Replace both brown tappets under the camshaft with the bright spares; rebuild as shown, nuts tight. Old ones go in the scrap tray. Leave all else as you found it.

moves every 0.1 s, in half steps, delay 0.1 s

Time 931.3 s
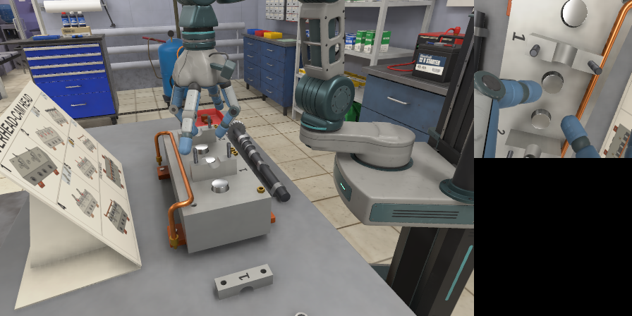C528 R482557393499600499402500518038t500470657i623500639m500527657r377500639e543490431

hold
Rm500501500
hold
Rt500497501i498500501m500504501r501500501
Rt500482505i491500507m500519505r508500507
Rt500460505i481500514m500538505r519500514
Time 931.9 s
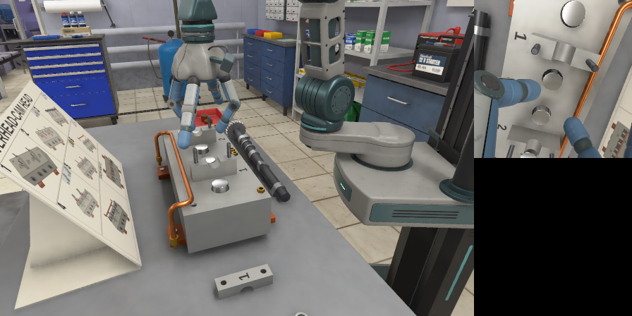C528 R482555392500600500402500518043t500469657i624500638m500531658r376500638e543490431

Rt500450501i475500516m500554500r525500516
Rt500459496i477500513r523500513
Rt500477495m500529494
Rt500489496m500514496
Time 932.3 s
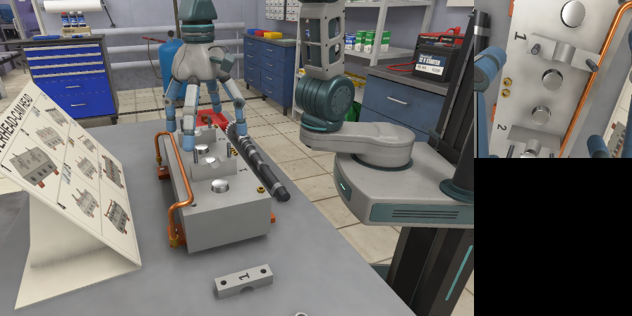C528 R482555392500600500402500518143t500418661i601500654m500580662r399500654e543490431

hold
Rt500497499
R509500515500486500500t500512500i487500500m500489499r513500500
R523500545500460500500m500488500
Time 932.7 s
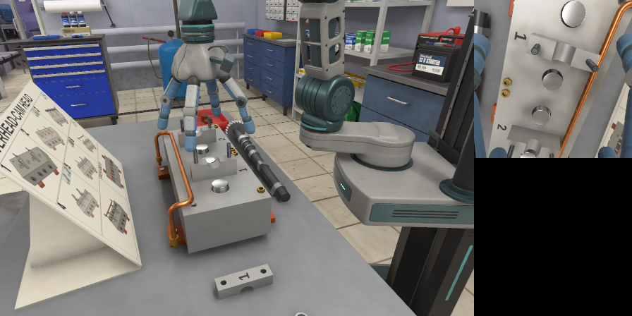C528 R482555392500600500402500518160t500407657i594500657m500593658r406500657e543490431

R538500574500434500500t500511500i488500500m500489500r511500500
R550500595500414500500t500511500i489500500m500489500r511500500
R554500603502402500500t500511500i488500500m500489500r512500500
R557500609502400500500t500511500i488500500m500489500r511500500e567498576
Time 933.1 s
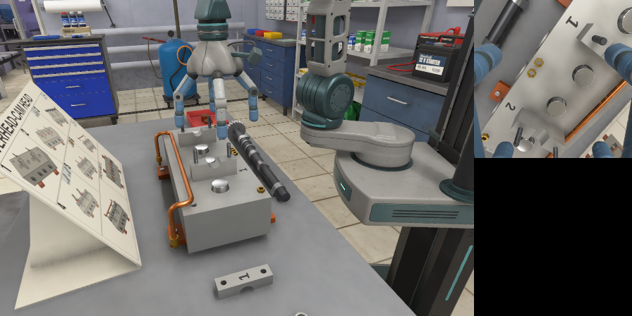C528 R489556406499600499403499475139t500422658i579500658m500580658r420500658e552489442

R556502605502404498500t500511500i489500500m500490500r511500500
R552504599502412498500t500511500i488500500m500489500r511500500
R543520580502434498500t500511500i488500500m500489500r511500500
R532548558502468498500t500511500i488500500m500489500r511500500
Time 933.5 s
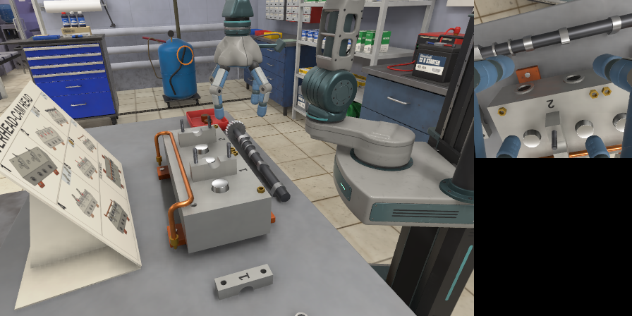C528 R501556428499600500443499418111t500437658i565500658m500567658r434500658e567489456

R518564535t500512500i488500500m500489500r512500500
R507562514t500512500i488500500m500489500r512500500
R502542502500502500500t500512500i488500500m500488500r512500500
R500518500t500506500i489500500m500487500r512500500
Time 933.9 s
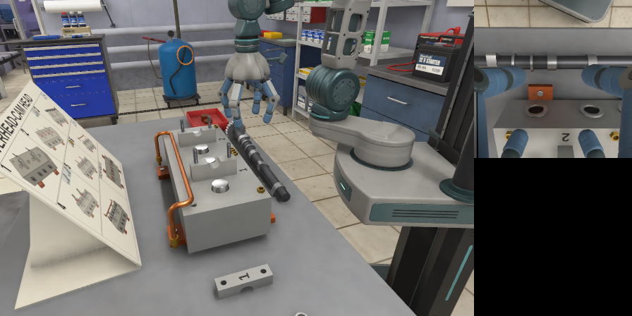C528 R505568437501600500455500411083t500451658i551500658m500554658r447500658e572489460

Rt500506500i494500500m500489500r506500500
R500500500i495500500r506500500
Rt500504499i496500499m500496499r504500499
R500504500t500501500i498500500r503500500
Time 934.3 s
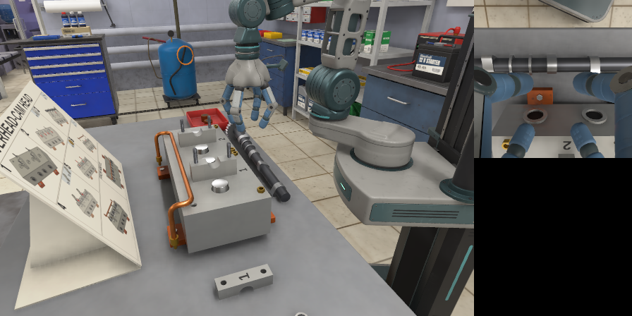C528 R505570437500600500455500411062t500460658i541500658m500541658r457500658e572489460

R508524502502500502500
R516548503504500502500t500499500r501500500
R518570505506500502500
R518584505508502502500
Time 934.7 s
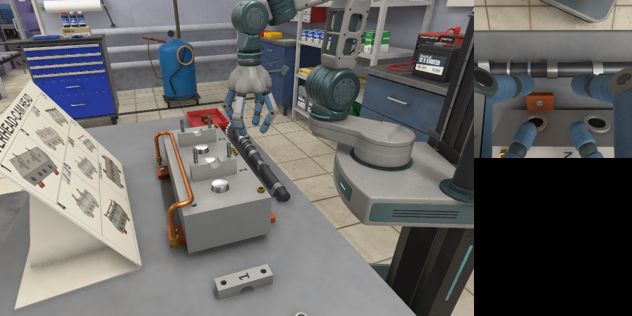C528 R507575437500600501455501411059t500461658i539500658m500539657r460500658e572489460

R514582503
R508568502502500502500e470498496
R504550502e472500500
R502534502e480502501
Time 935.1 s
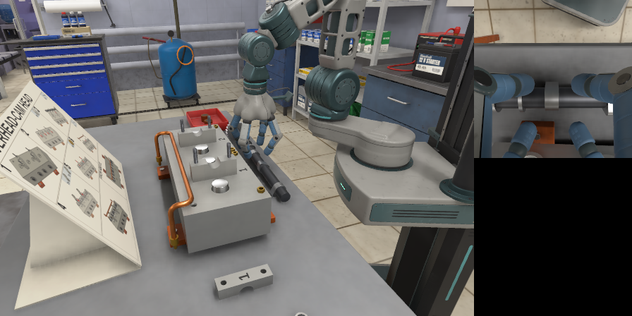C528 R509592438499600505454504411059t500460657i539500658m500539657r460500658e566489458

R500518498
hold
R500500500
Rt500505500i495500500m500496500r505500500
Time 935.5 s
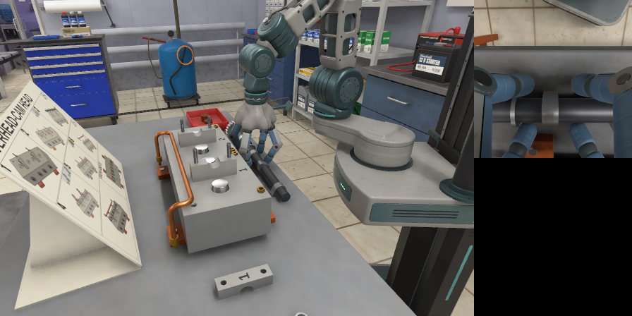C528 R510597438499600505454504411059t500460657i539500658m500539657r460500658e564489458

hold
Rt500505500i494500500m500496500r505500500
Rt500505500i494500500m500496500r505500500
Rt500505500i495500500m500496500r505500500
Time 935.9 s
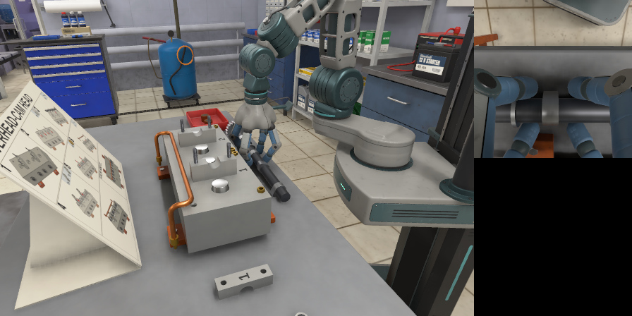C528 R510597438498600505454504411050t500466657i534500658m500535657r465500657e564489458

Rt500505500i495500500m500496500r505500500
Rt500505500i495500500m500496500r505500500
Rt500505500i494500500m500496500r505500500
Rt500499500i500500499m500496501r501500500
Rt500502499i497500499m500499500r502500499
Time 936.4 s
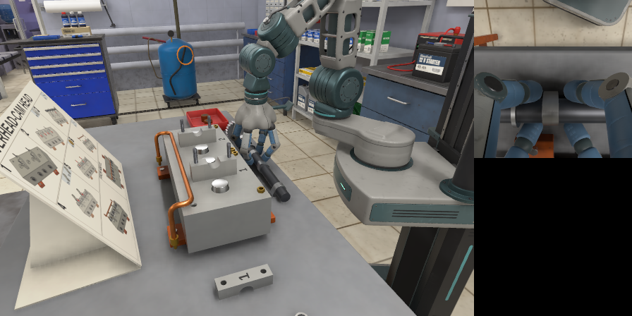C528 R510597438499600505454504411039t500472658i528500658m500530657r471500658e564489458

Rt500514493i478500489m500481491r522500490
Rt500527486i460500476m500464478r539500477
Rt500534480i452500464m500454466r548500465
Rt500532481m500455467
Rt500529483i456500469m500458471r544500469
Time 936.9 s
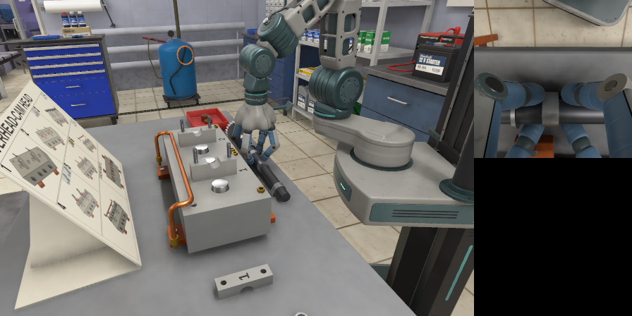C528 R510597438499600505454504411032t500475656i525500657m500526656r474500657e563489458

Rt500524487i463500476m500465478r537500476
Rt500522489i466500479m500468481r535500479
Rt500524488i463500477m500466479r537500477
Rt500528484i457500470m500459472r543500470
Rt500531481i454500465m500456467r546500465
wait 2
R498482500m500456468
R498464500
R500436500498500500500
R502412500498500500500
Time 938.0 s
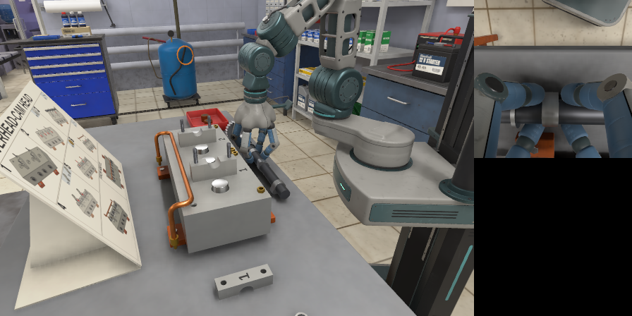C528 R509595438499600505454504411032t500475656i525500657m500526656r474500657e565489459

R500386500498500500500
R498380500498500500500
R500386500498500500500
R500394498
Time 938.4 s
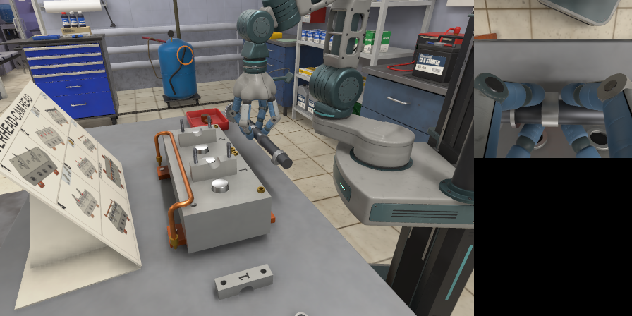C528 R510575438500600501454501411032t500475656i525500656m500526656r474500657e574489463

R494398494500500500500
R487408487
R468434472
R449460453
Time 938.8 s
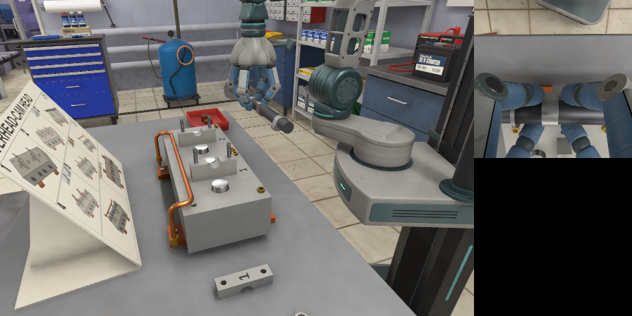C528 R508556437501600500454500411032t500475656i525500656m500526656r474500657e576489463

R434480438
R430488434500498502500
R428492434
R428492436
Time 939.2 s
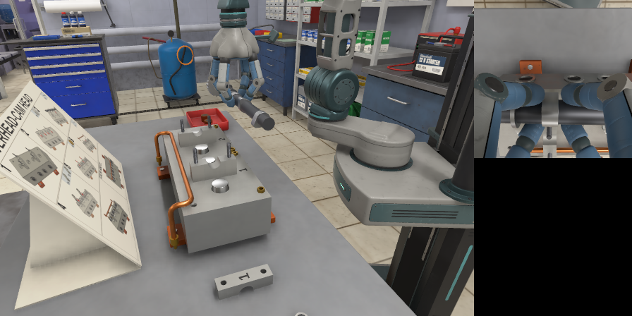C528 R496552426501600500455500411032t500475656i525500657m500526656r474500657e562489455

R436490440
R447488447
R457490458
R466498468
